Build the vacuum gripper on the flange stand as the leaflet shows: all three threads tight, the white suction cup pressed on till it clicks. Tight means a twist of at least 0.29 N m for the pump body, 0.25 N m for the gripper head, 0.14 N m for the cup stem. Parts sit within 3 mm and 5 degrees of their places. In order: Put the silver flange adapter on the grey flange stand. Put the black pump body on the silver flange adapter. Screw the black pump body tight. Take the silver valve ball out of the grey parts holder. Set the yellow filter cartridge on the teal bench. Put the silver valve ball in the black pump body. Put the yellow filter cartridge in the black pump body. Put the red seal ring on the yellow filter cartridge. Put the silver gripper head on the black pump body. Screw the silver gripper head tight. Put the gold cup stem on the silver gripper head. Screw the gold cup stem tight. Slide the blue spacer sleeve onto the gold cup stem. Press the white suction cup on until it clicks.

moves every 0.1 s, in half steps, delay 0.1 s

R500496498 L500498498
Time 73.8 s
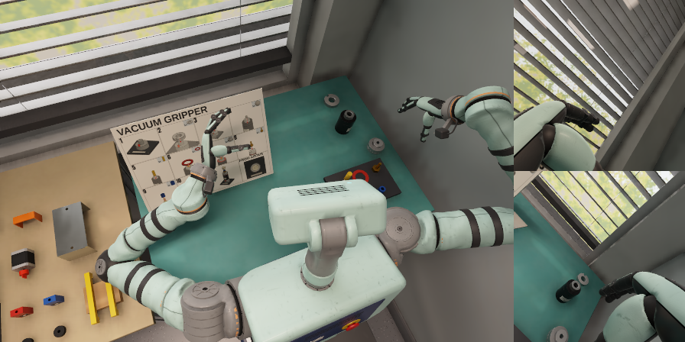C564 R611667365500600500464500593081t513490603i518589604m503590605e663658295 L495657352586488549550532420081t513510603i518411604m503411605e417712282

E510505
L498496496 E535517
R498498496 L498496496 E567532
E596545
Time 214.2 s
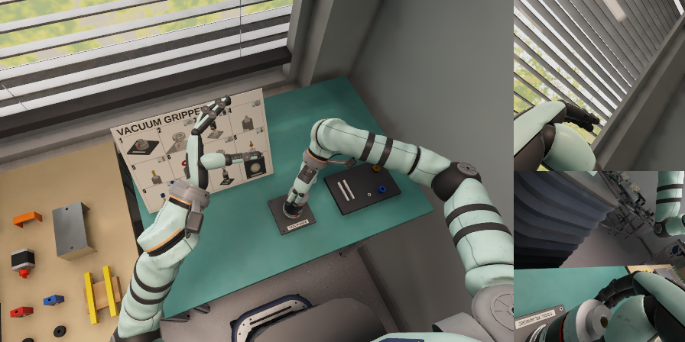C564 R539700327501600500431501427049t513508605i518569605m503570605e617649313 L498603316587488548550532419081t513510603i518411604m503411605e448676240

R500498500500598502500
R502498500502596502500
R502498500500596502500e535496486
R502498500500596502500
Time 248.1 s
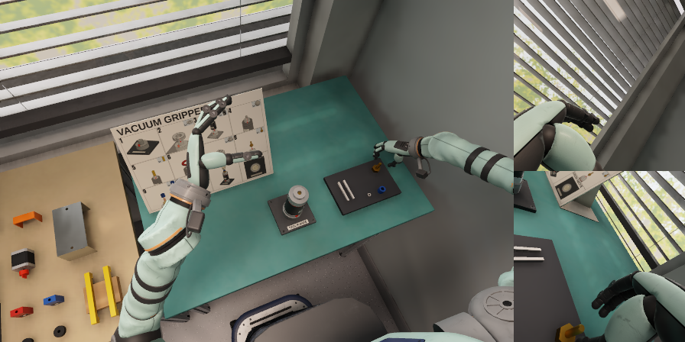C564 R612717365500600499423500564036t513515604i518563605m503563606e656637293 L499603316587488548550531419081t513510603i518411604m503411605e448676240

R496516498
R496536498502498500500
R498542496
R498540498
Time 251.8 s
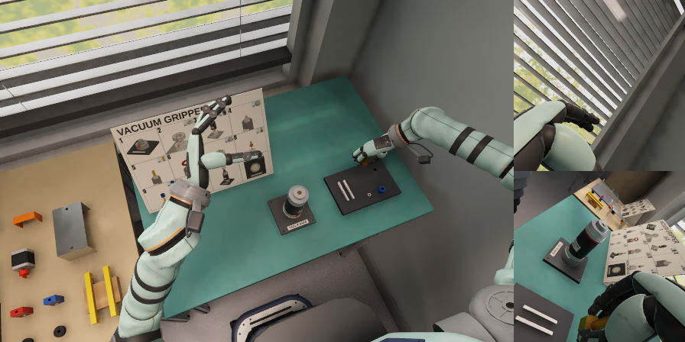C564 R587698352500600501400500491017t514523604i518552605m503553605e650635299 L499603316587488549550531419081t513510603i518411604m503411605e448676240

R442472469500462502500
R442472469500462500500
R442476467500464500500
R442478467500464500500
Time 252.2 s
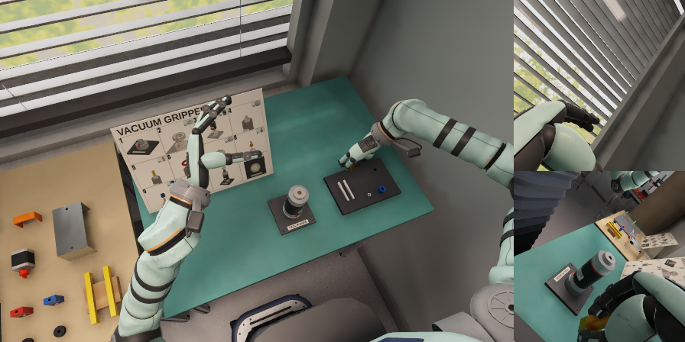C564 R574692346500600501407500462017t514523604i518552605m503553605e643634305 L499603316587488549550531419081t513510603i518411604m503411605e448676240

R440480467500464500500
R440484467500464500500
R440486467500464500500
R440490467500464500500
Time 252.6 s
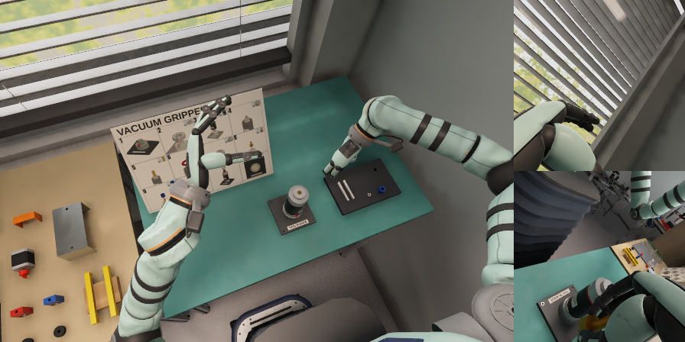C564 R561688339499600501422500438017t514523604i518552605m503553605e634635311 L498603316587488549550531419081t513510603i518411604m503411605e448676240

R440492465500466500500
R440494465500466500500t498512497
R442498467500464500500
R449500470500468500500e435500513
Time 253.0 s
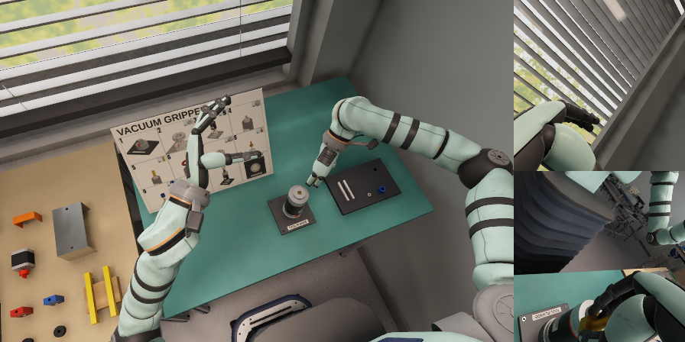C564 R548687332500600500442500419017t513523604i518552605m503553605e621637316 L498603316587488549550531419081t513510603i518411604m503411605e448676240

R457498476500476500500
R477498485500486500500
hold
hold
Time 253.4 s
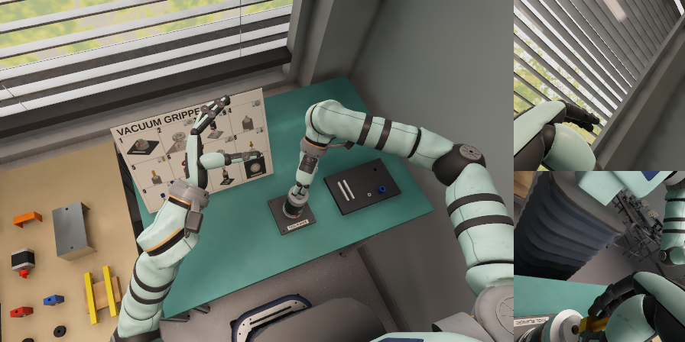C564 R538688328500600500458500409017t512523604i518551604m503553605e610637318 L498604316587488549550531419081t513510603i518411604m503411605e449676240

R502496498
hold
hold
R502506494
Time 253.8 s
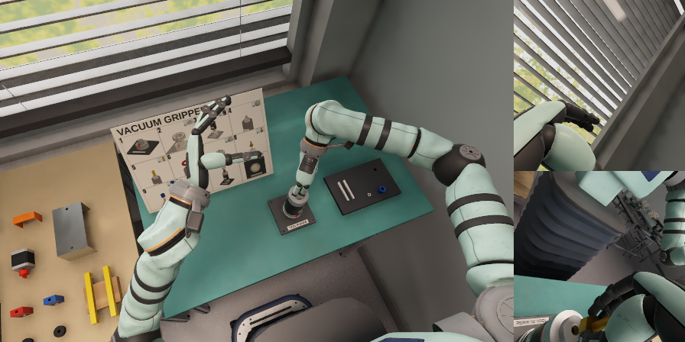C564 R539688328500600500458500409017t512523604i518551604m503553605e610637318 L498603316587488549550531419081t513510603i518411604m503411605e448676240

R506516492502500500500
R506518494
R502514496t500513497i500495499m501493497
R500508498
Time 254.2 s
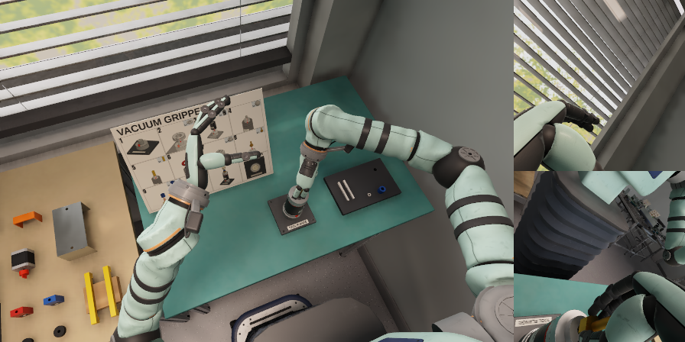C564 R539691327500600501458500409017t512523604i518551604m503553605e610639317 L498603316587488549550531419081t513510603i518411604m503411605e448676240

hold
hold
hold
R500498498500518500500
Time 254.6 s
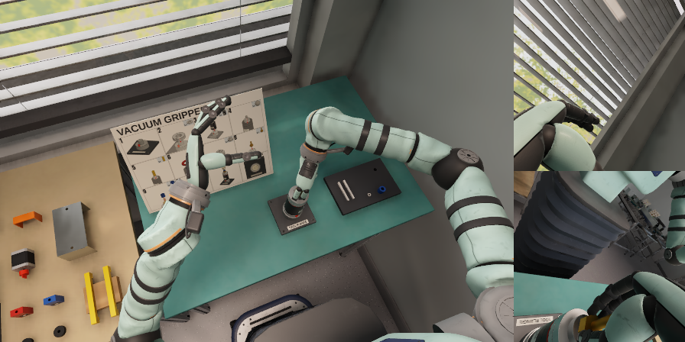C564 R539692327500600501458500409017t513523604i518551605m503553605e610640317 L498603316587488548550531419081t513510603i518411604m503411605e448676240

R500498498500542500500
R500500498500570500500
R498500498500592500500
R498498500500600500500
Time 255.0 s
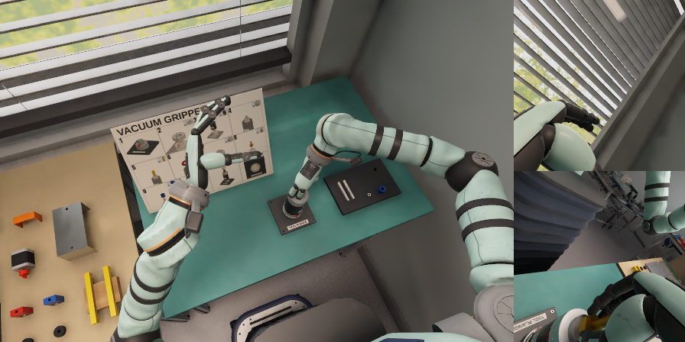C564 R539692327501600501426501433017t513523604i519551605m503553605e618640315 L498603316587488548550531419081t513510603i518411604m503411605e448676240

R498498500500602500500
R500500500500602502500
R500500500500602502500
R500500500500602500500
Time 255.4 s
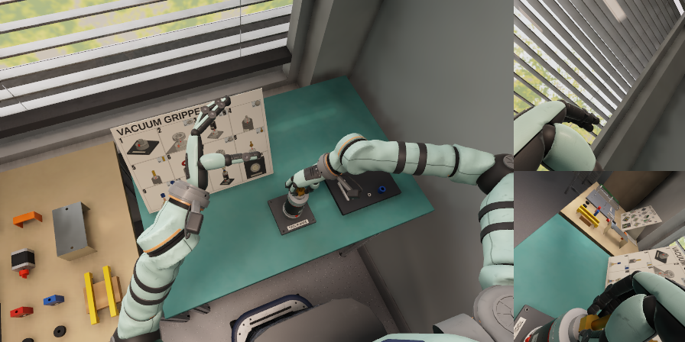C564 R538693327502600500400502505017t513523604i519552605m503554605e630636312 L498603316587488548550532419081t513510603i518411604m503411605e448676240

R500500500500602500500
R502500500502602502500
R502498502502602502500
R502498502502604500500
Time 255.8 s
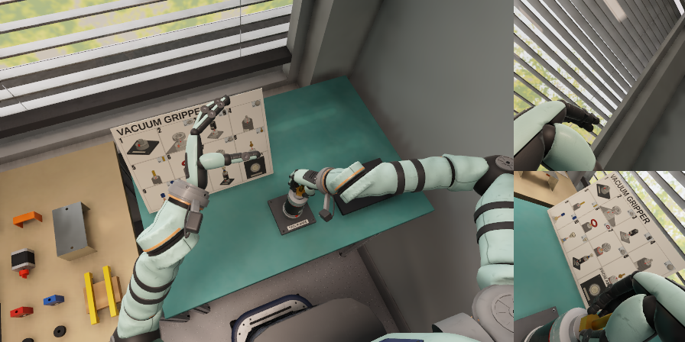C564 R538693327501600499433501574017t513524604i519552605m503554605e629638312 L498603316587488549550531419081t513510603i518411604m503411605e448676240

R502498502502602500500
R504498500502588500500
R504498500502568498500e439490515
R504498500502538498500
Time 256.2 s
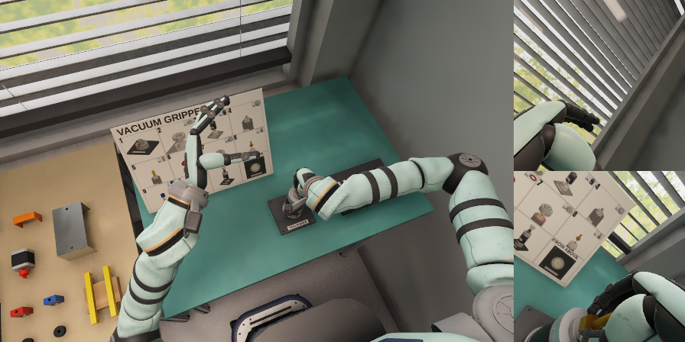C564 R538693328499600499497501600017t513524604i519552605m503554605e614643316 L498604316587488549550531419081t513510603i518411604m503411605e448676240

hold
R504498498500502498500
hold
hold
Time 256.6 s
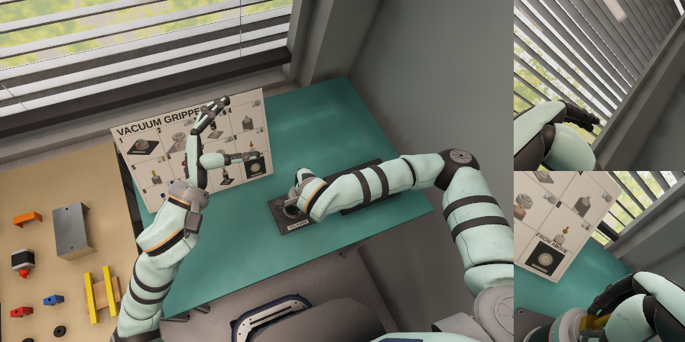C564 R538693328501600500508500600017t513524604i519552605m503554605e609641317 L498603316587488548550531419081t513510603i518411604m503411605e448676240

R504498498500498500500t500509498i499496499m500493498
R504498498500494500500t500503499i500499499m500498499
R504498498500478500500t500499500i500501500m500501500
R504498496498458500500t500499500i500501500
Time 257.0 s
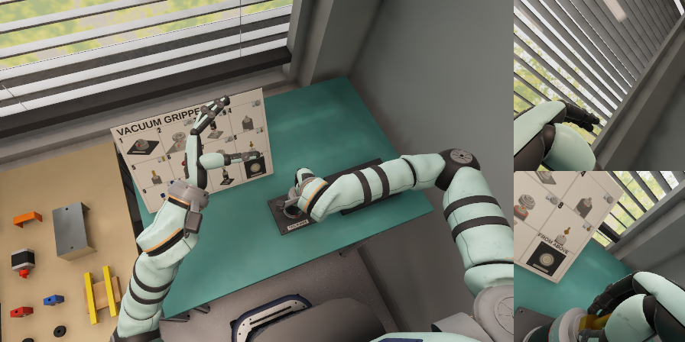C564 R538693328501600500503500600018t514523604i519553605m503554605e610641317 L498603316587488548550531419081t513510603i518411604m503411605e448676240

R504498496498432502500t499498500i500502500m500502500
R502498496500408502500t499498500i500502500m500503500
R502498496500396502500t499494500i500507500m500506500
R502498496500394502500t499493500i499507500m500506500
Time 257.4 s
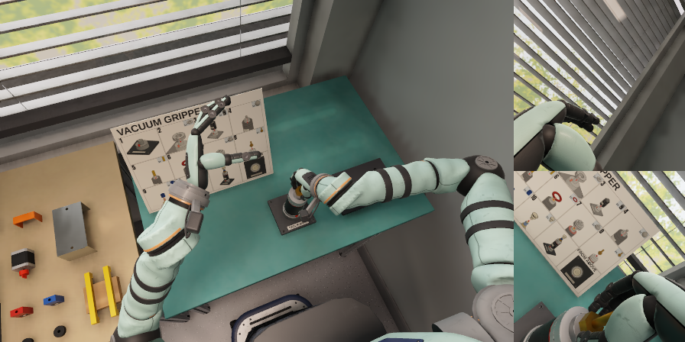C564 R538693327502600499449502586024t514520604i519556605m503558606e622642314 L498603316587488548550531419081t513510603i518411604m503411605e448676240

R502496496500396502500t499496500i499506500
R502496496500396502500t500499500i499502500
R500494500500396504500t500501500
R500494502500398504500
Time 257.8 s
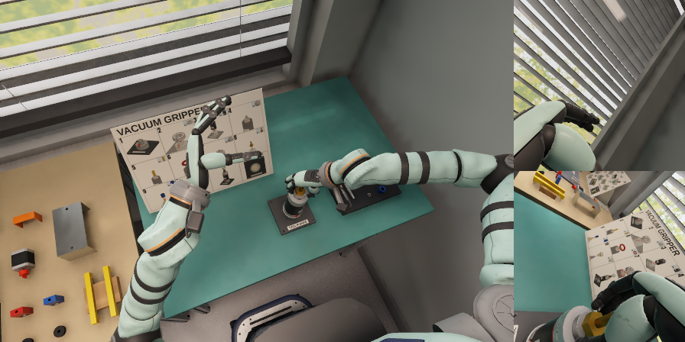C564 R539693326503600500403503524034t513516604i518562605m503563606e631636312 L498603316587488549550531419081t513510603i518411604m503411605e448676240

R500494500500398504500
R500494498500396502500
R500494498498396502500
R500496498498396502500
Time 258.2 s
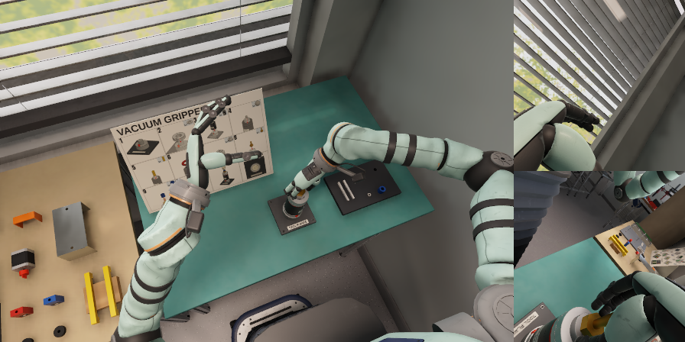C564 R539693327501600501415501448034t513516604i518562605m503563606e625637314 L498603316587488549550531419081t513510603i518411604m503411605e448676240

R500496498500396502500
R500496498502396500500
R500496500502396500500
R500496500500398500500
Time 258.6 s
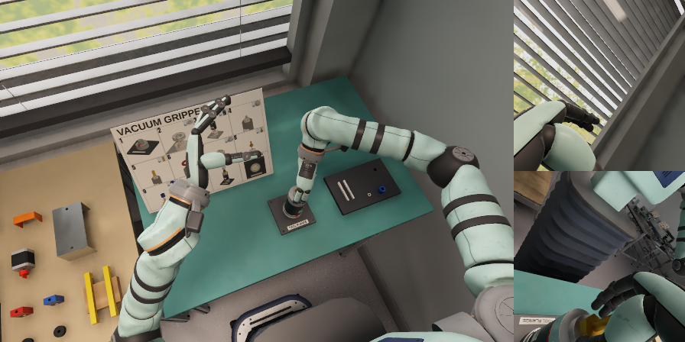C564 R539693327499600500478500403034t513516604i518562605m503563606e608639318 L498603316587488549550531419081t513510603i518411604m503411605e448676240

R500496500502398500500
R500496500502398500500
R498496500502410498500
R498496500502430498500e460474496
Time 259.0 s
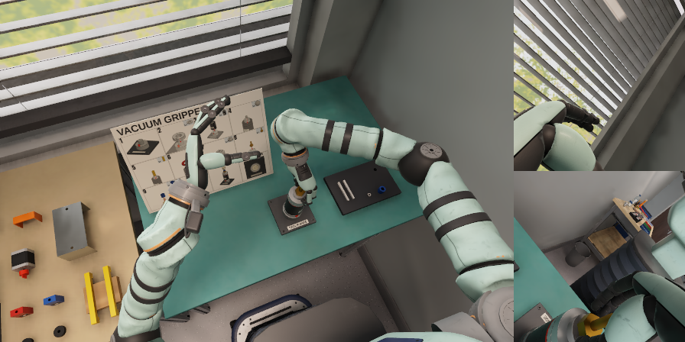C564 R539693327499600500551500414034t513516604i518562605m503563606e591636318 L498603316587488549550531419081t513510603i518411604m503411605e448676240

R500498500500460500500
R502498498500486500500
hold
hold
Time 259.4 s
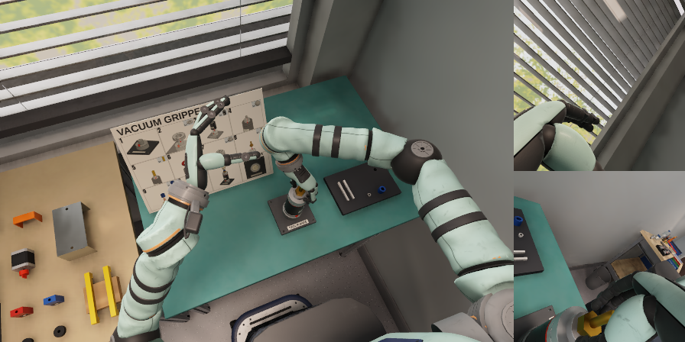C564 R539693327500600500571500430034t513516604i518562605m503563606e586633318 L498603316587488549550531419081t513510603i518411604m503411605e448676240

R502496500
hold
Rt500505500i500495500m500494500
hold
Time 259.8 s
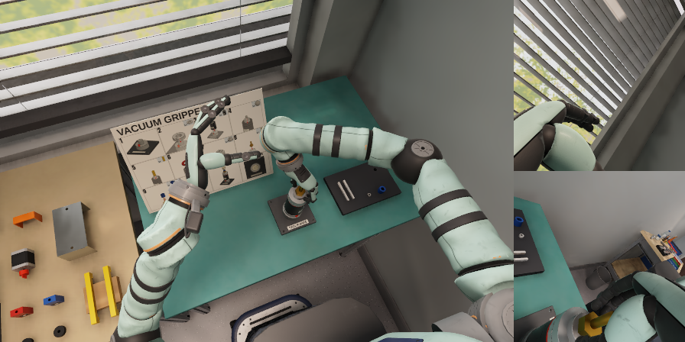C564 R539693328500600500571500430033t513517604i518562605m503563606e586633318 L498603316587488549550531419081t513510603i518411604m503411605e448676240

Rt500505500i500495500m500494500
Rt500504500i500495500m500494500
Rt500499500i500495500m500494500
Ri500495500m500496500
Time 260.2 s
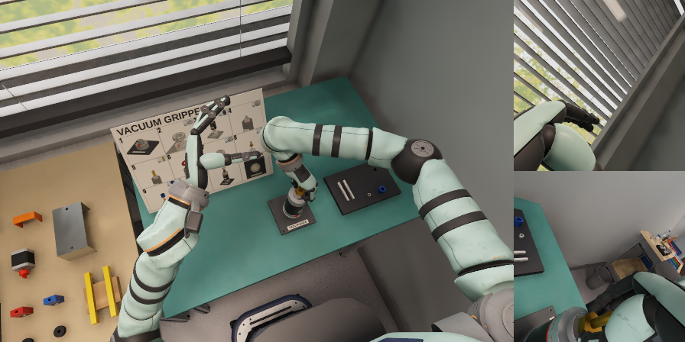C564 R539693328500600500571500430022t513521605i518555605m503555606e586633318 L498603316587488549550531419081t513510603i518411604m503411605e448676240

Rt500504499i500498499m501498499
Rt501511498i500496498m501497498
Rt501516496i500494497m501496497
Ri500493498m500495498
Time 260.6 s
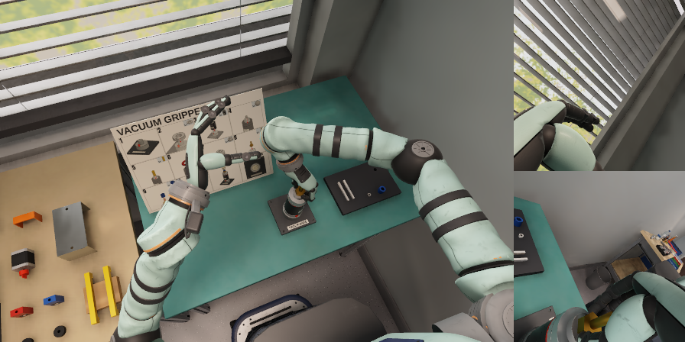C564 R539693328500600500571500430020t513522604i518554605m504554606e586633318 L498603316587488549550531419081t513510603i518411604m503411605e448676240

R502498498500512500500i499492498
R504496496500532500500m500494498
R504496496500558500500
R502498496500582500500
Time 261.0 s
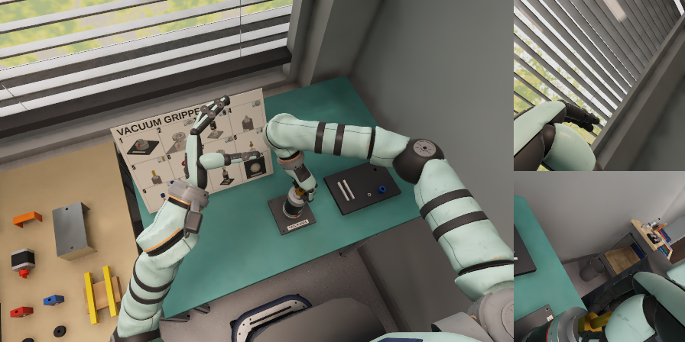C564 R539693328500600500558500418019t513522604i517554605m503554605e587633318 L498603316587488549550531419081t513510603i518411604m503411605e448676240

R502498496500598502500
R502498496500602502500
R502498496500602500500e582506498
R500498496500604500500
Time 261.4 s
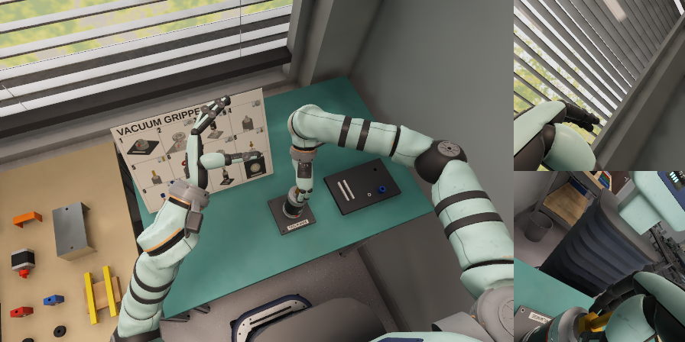C564 R539693327500600501488501401019t512522604i517553605m503554605e600636319 L498603316587488548550531419081t513510603i518411604m503411605e448676240

R500498498500604502500
R502496498500602502500
R502498498500602502500e575484485
R500498498500604502500t504514497
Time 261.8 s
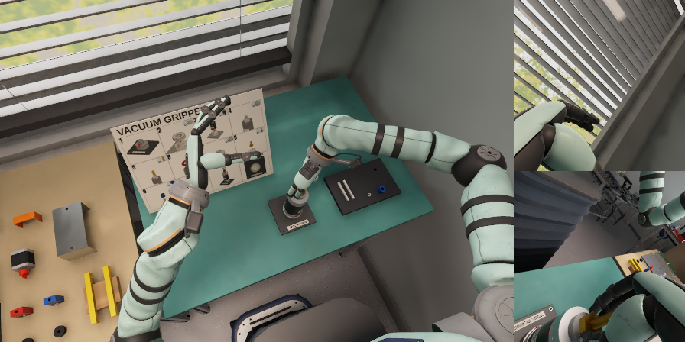C564 R538693327501600501421502439019t511522604i517554605m503554606e618635316 L498603316587488548550531419081t513510603i518411604m503411605e448676240

R502498498500600502500
R502498498500594502500
R502498496500590502500
R500498494500590502500e512522493
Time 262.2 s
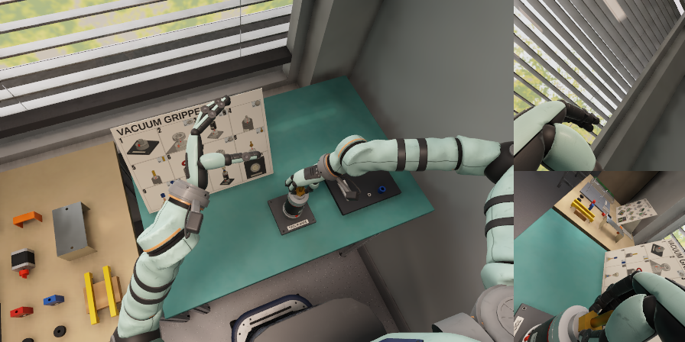C564 R538693327502600500401502510019t513524604i517555605m503555606e629627314 L498603316587488548550531419081t513510603i518411604m503411605e448676240

R500498496500592500500
R500498498500598502500
R500498498502602502500
R500498498502602500500
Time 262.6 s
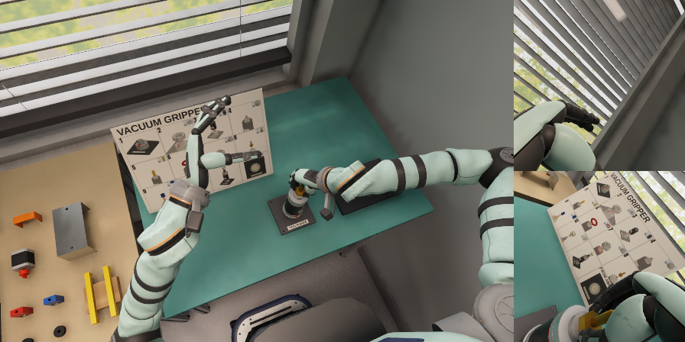C564 R538693328501600499433501574019t514524605i517555605m503555606e628633313 L498603316587488548550531419081t513510603i518411604m503411605e448676240

R500498498502600500500
R500498498502588498500
R498498498502570498500
R500498498502540498500
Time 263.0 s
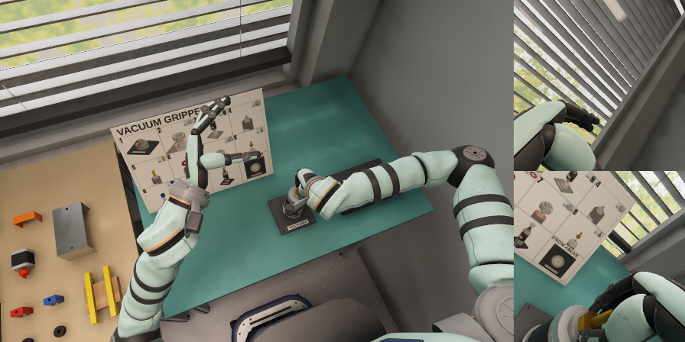C564 R538693328500600499496501600019t514523605i517555605m503554605e614637317 L498603316587488549550531419081t513510603i518411604m503411605e448676240

R500496498
hold
hold
Rt501506498i500495499m500497499
R500498498500494500500t499500500i500500501m500500501
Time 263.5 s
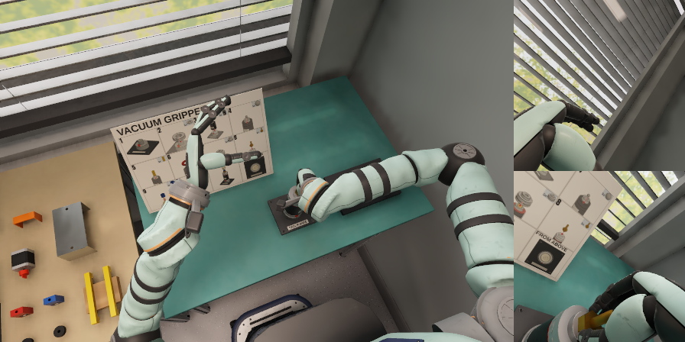C564 R538693328501600499508501600019t513523605i517554605m503554605e609636318 L498603316587488548550531419081t513510603i518411604m503411605e448676240

R500498498500478500500t500499500i500501500m500501500
R500498496500458500500t500499500i500502500m500502500
R500498496500432502500t500498500i500502499m500502499
R502498496500412502500t500498500i500502500m500503500e573492485
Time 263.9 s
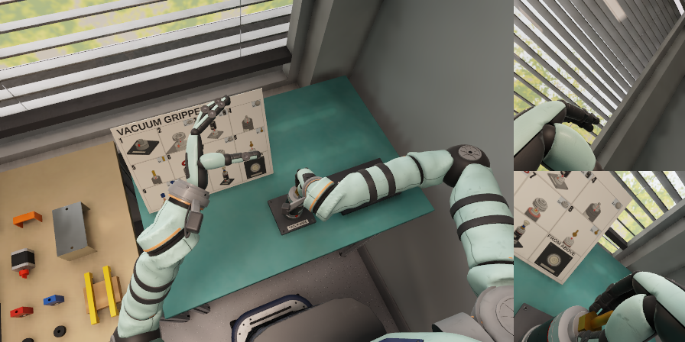C564 R538693328501600499490501600023t513521605i518557606m503556606e613637317 L498603316587488548550531419081t513510603i518411604m503411605e448676240

R504496496500404500500t500495500i500506500m500506500
R502496496500400500500t500496500i500505500
R502498496498400502500
R502498498498402502500
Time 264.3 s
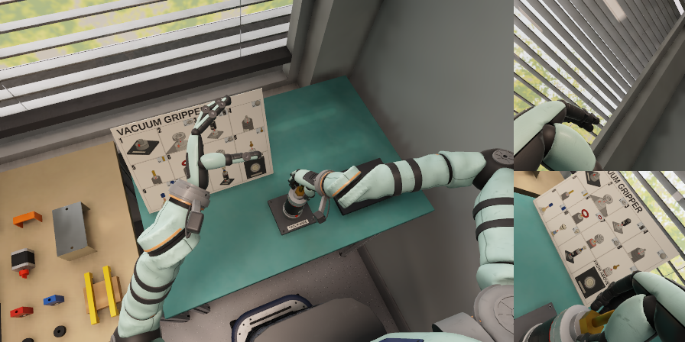C564 R538693327502600500427501568032t513517605i518562606m503561606e627634314 L498603316587488548550532419081t513510603i518411604m503411605e448676240

R500496500498404502500
R500496500498406502500
R500494500498404502500
R500494498498402502500
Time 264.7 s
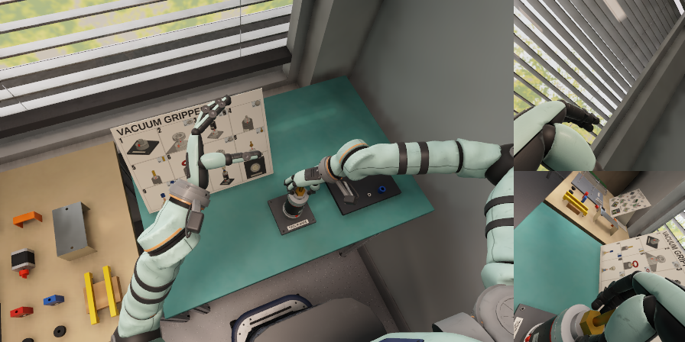C564 R539694327502600501400502501034t513516605i518562605m503562606e629629313 L498603316587488549550531419081t513510603i518411604m503411605e448676240

R500496496498402502500
R500496496498400500500
R500496496498400498500
R500496496498400498500
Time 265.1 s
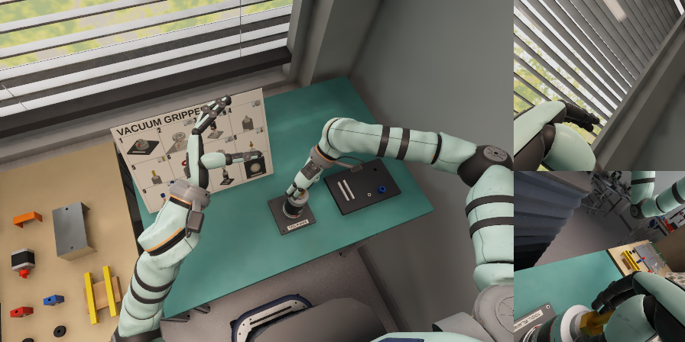C564 R539693327500600501427501432034t513516605i518562605m503562606e619635316 L498603316587488549550531419081t513510603i518411604m503411605e448676240

R500496496500400498500
R500496496500400500500
R500496498500402498500
R502496498502402498500e422482498
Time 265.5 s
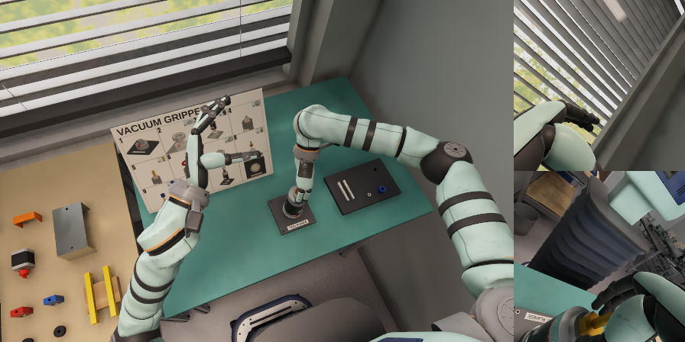C564 R539693327499600500495500400034t513516605i518562605m503562606e601636319 L498603316587488549550531419081t513510603i518411604m503411605e448676240

R502496498502400498500
R502496498502402498500
R500496498502414498500e460482494
R500496500502430498500e466472498
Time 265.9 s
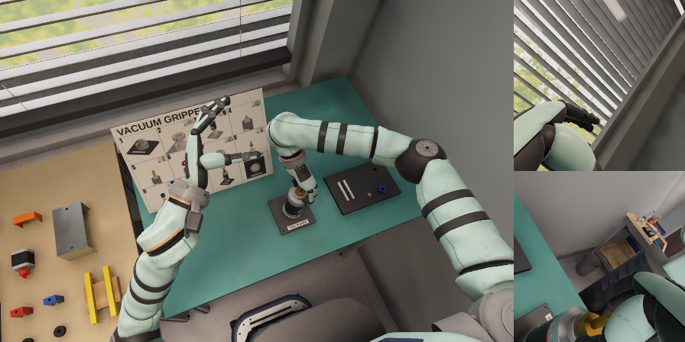C564 R539693327499600500565501424034t513516605i518562605m503562606e587633318 L498603316587488549550531419081t513510603i518411604m503411605e448676240

R502496500500458498500
R502496498500486500500
hold
hold
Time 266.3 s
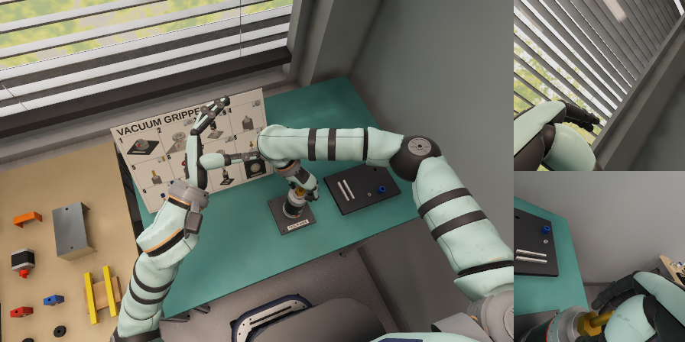C564 R539693328500600499586500450034t513516605i518562605m503562606e584630318 L498603316587488548550531419081t513510603i518411604m503411605e448676240

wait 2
R502498498
R504498498
R504498498
hold
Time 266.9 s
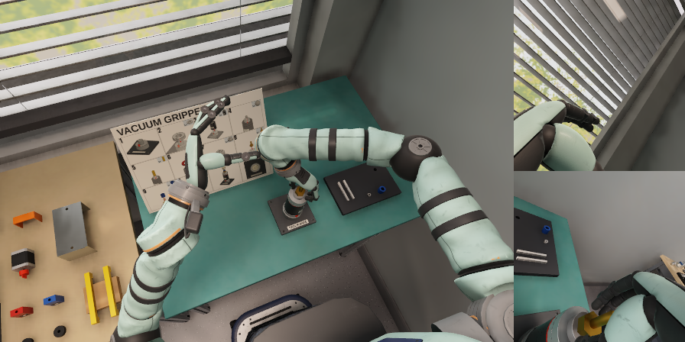C564 R539693328499600500587500450034t513516605i518562605m503562606e584630318 L498603316587488549550531419081t513510603i518411604m503411605e448676240

hold
Rt500507500i500495500m501494500
hold
Rt500506500i500495500m500494500
Rt500501500i500495500m500494500
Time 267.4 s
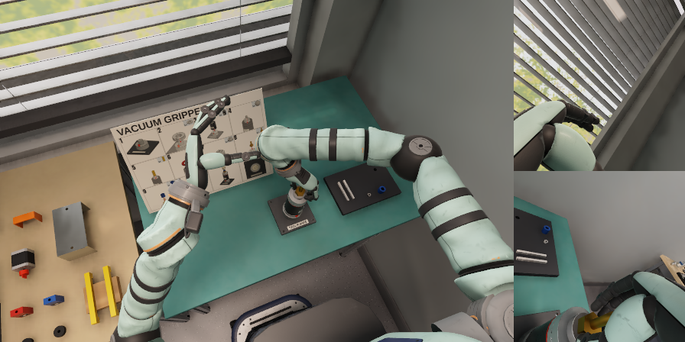C564 R539693328499600500586500450026t513520605i518559605m504558606e584630318 L498603316587488549550531419081t513510603i518411604m503411605e448676240

Ri500495500m500494499
Ri500495500
Ri500494500m500499499
Rt500507498i500498499m500498499
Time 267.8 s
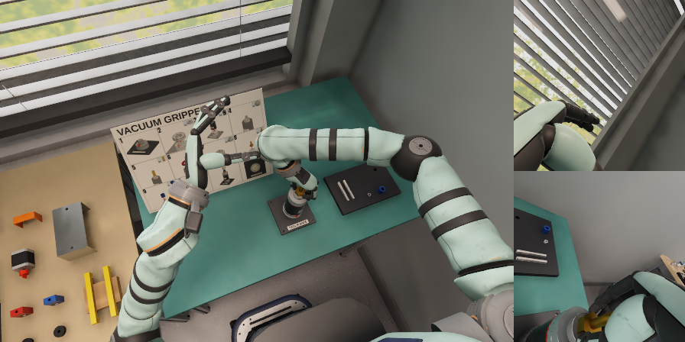C564 R539693328499600500586500450022t513520605i518554606m503553606e584630318 L498603316587488548550531419081t513510603i518411604m503411605e448676240

Rt501513497i500495498m500496499
Rt501515496i500494497m500495498
R502498498500510500500t501512497i500495498
R504496498500530500500
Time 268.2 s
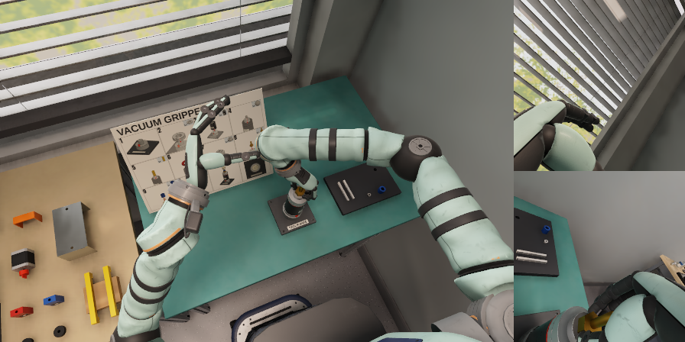C564 R539693328499600500586500449019t513521605i518553605m503553606e584630318 L498603316587488549550531419081t513510603i518411604m503411605e448676240

R504496498500552500500
R504498496500578500500t501512497i499494498
R504498496500594500500t502514497i499493498
R504496498500598500500t502515496i499492498
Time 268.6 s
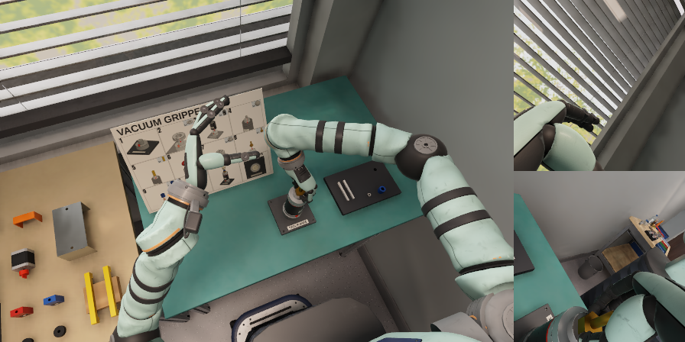C564 R539693327500600500553500415019t512521604i518553605m503552605e587630318 L498603316587488548550531419081t513510603i518411604m503411605e448676240

R504496496500600502500t503515496e564502507
R504496496500600502500m501495498
R504496498500600500500t504515496
R504498498500600500500
